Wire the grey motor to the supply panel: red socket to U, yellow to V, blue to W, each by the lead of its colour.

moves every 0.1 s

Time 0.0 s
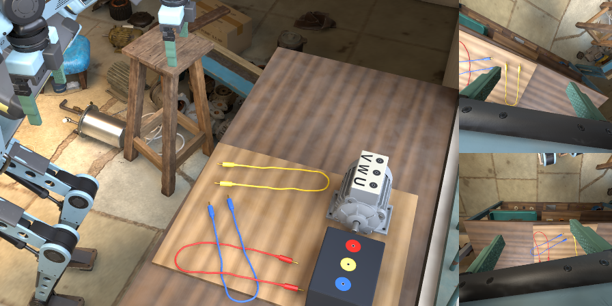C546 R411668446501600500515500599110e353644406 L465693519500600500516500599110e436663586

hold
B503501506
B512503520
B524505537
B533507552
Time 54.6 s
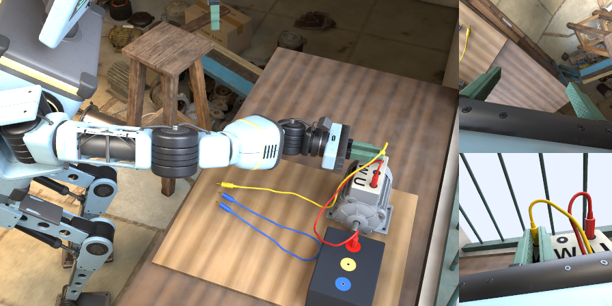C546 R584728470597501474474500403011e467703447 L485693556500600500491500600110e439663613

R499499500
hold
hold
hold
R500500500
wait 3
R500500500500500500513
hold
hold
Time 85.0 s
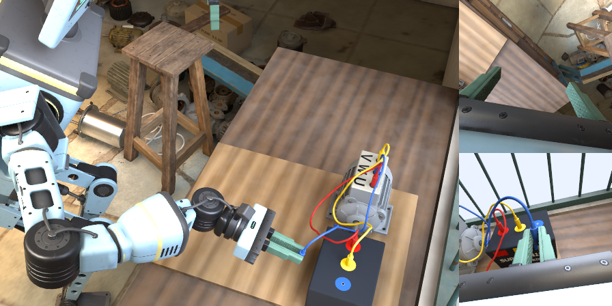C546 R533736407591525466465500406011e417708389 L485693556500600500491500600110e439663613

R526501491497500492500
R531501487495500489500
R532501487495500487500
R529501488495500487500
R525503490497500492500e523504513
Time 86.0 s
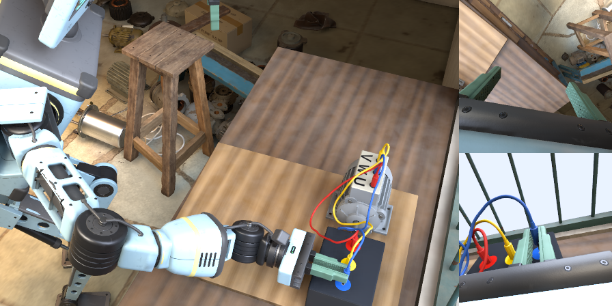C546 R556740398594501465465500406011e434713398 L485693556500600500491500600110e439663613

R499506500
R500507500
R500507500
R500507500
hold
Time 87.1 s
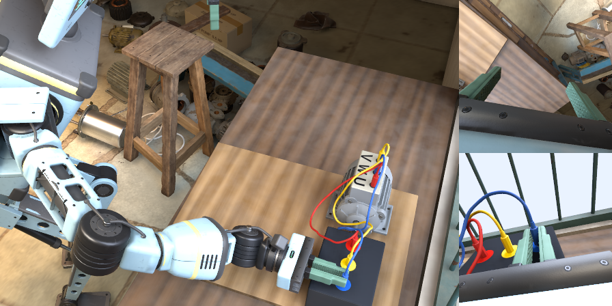C546 R556744398593500464464500407011e436715399 L485692556500600500491500600110e439663613

R500517500
R500514500
R500514500501499504500
R500513500
R500509500501500503500
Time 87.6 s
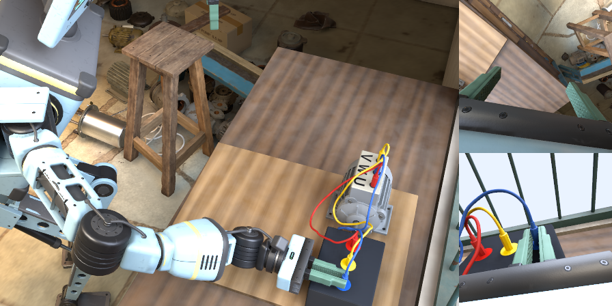C546 R556745398593500464464500407011e436715399 L485692556500600500491500600110e439663613

R500504500500500502500
R500500500500499501500
R500497500
R500496500500500500500
hold
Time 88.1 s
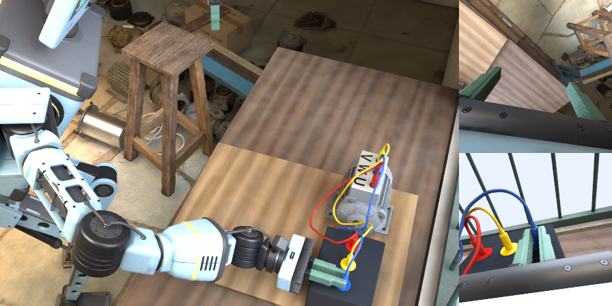C546 R556745398594502465465500406011e435715399 L485693556500600500491500600110e439663613

hold
R500499500500500500500
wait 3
R499499500500500500512
hold
hold
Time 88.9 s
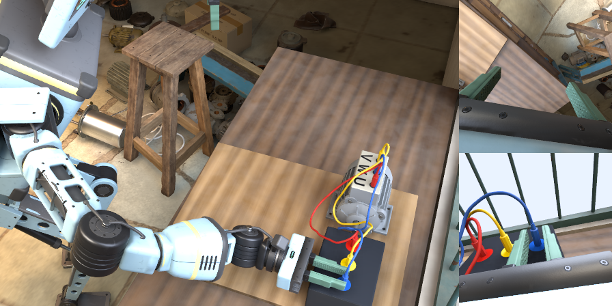C546 R556744398594502465465500406023e435715399 L485692556500600500491500600110e439663613

hold
R498501501
R492499503499500499500
R482495507
R468493512500500500500
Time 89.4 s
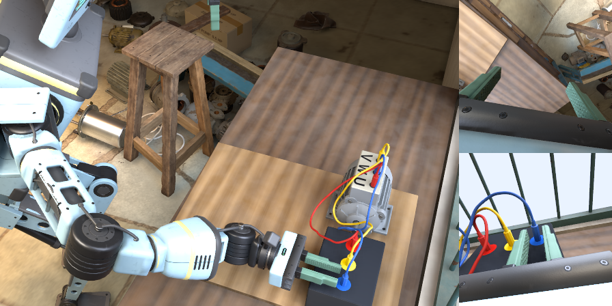C546 R552744400594501465465500406023e432714397 L485693556500600500491500600110e439663613

R460489516501500502505
R459485517503500507500
R461481516505500511524
R464477515505500512500
R468474513504500512526
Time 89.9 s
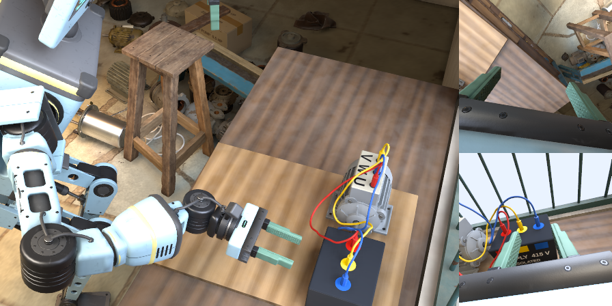C546 R528733409592518465464500407058e415710388 L485693556500600500491500600110e439663613

R474473511504500510500
R480476508504500508508
R488483505502500506500
R494490503501500504500
hold
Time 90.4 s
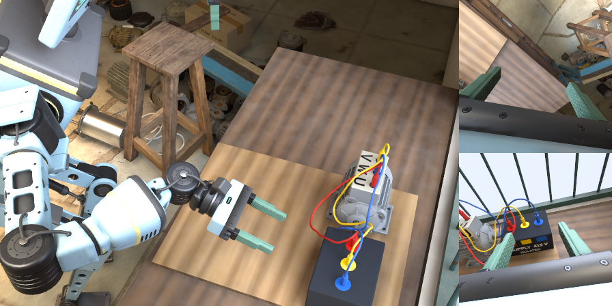C546 R520724412589530466464500407074e408708386 L485693556500600500491500600110e439663613

hold
R500500500
hold
hold
hold
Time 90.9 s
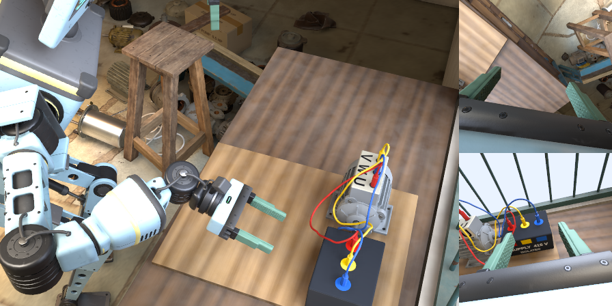C546 R520724412589530466464500407074e408708386 L485693556500600500491500600110e439663613

hold
hold
hold
hold
hold
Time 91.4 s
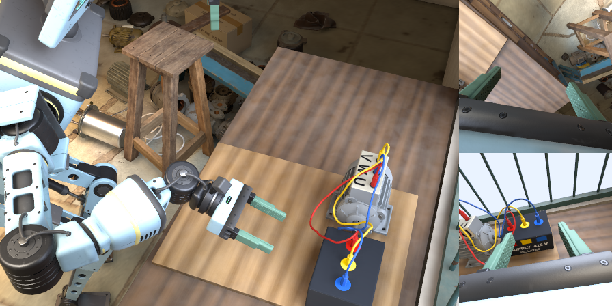C546 R520724412589530466464500407074e408708386 L485693556500600500491500600110e439663613

done
